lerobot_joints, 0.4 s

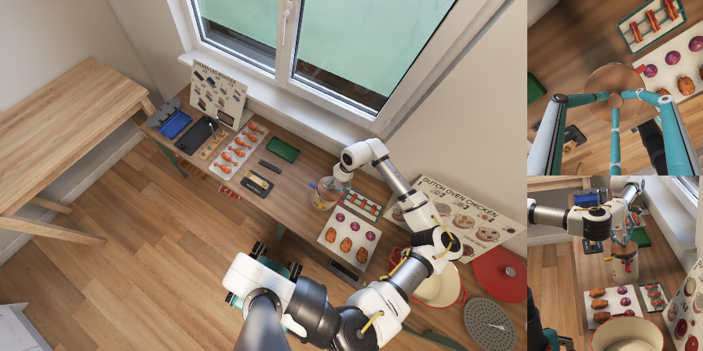R joints 80 33 -81 89 -99 93 33, 536 -74 195, 0 0 -100, -93 -38 0, 24, tips 0 -18 198, 16 10 198, -16 10 198. Torso joints 419. Camera 40 23 1143, 37 21 -90, 48 -88 0
{"j1.pos": 80.2, "j2.pos": 32.8, "j3.pos": -80.7, "j4.pos": 89.3, "j5.pos": -99.0, "j6.pos": 93.4, "j7.pos": 33.3, "grip.pos": 14, "thumb_x.pos": 0.0, "thumb_y.pos": -18.1, "thumb_z.pos": 197.6, "index_x.pos": 15.9, "index_y.pos": 9.6, "index_z.pos": 198.1, "middle_x.pos": -15.7, "middle_y.pos": 10.0, "middle_z.pos": 198.0, "t1.pos": 419.2}

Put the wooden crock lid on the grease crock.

{"j1.pos": 79.6, "j2.pos": 32.4, "j3.pos": -81.1, "j4.pos": 88.5, "j5.pos": -99.4, "j6.pos": 92.9, "j7.pos": 33.0, "grip.pos": 5, "thumb_x.pos": 0.0, "thumb_y.pos": 6.0, "thumb_z.pos": 188.6, "index_x.pos": -16.1, "index_y.pos": -10.4, "index_z.pos": 182.1, "middle_x.pos": 15.8, "middle_y.pos": -9.8, "middle_z.pos": 182.4, "t1.pos": 419.2}
